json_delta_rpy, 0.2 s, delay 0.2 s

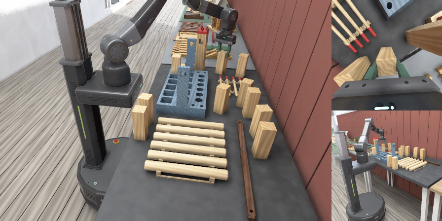R 628 338 944, -1 0 -100, -86 51 0, 49. Base. Camera 487 -1086 1454, -12 82 -56, 99 15 1

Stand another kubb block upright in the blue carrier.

{"arm": {"position": {"x": 0.0, "y": -0.3, "z": 17.9}, "rotation": {"roll": 0.0, "pitch": -0.4, "yaw": 0.5}, "grip": 0.36}}
